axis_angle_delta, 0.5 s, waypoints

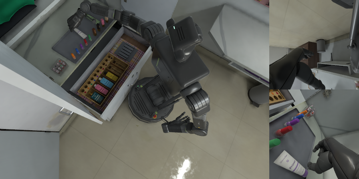R 439 -707 807, 27 -34 -90, 89 44 10, 23, tips 15 21 125, 15 73 125, 6 44 74, -10 40 66, -22 39 60. L -105 309 546, -92 -21 34, 40 -46 80, 96, tips 15 12 123, 21 -106 124, 4 -106 125, -13 -107 122, -28 -104 102. Base. Camera 453 199 1815, -20 -23 -95, -88 47 7

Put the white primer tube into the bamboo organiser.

right position: -0.3 -7.3 -3.0; rotation: -0.73 -0.56 -0.39 4.3; gripper: 2.2; thumb: 0.0 0.0 0.0; index: 0.0 0.0 0.0; middle: 0.0 0.0 0.0; ring: 0.0 0.0 0.0; little: 0.0 0.0 0.0
left position: 0.0 0.1 0.0; rotation: 0.02 -0.84 -0.54 0.2
base: 0.0 0.0 0.0
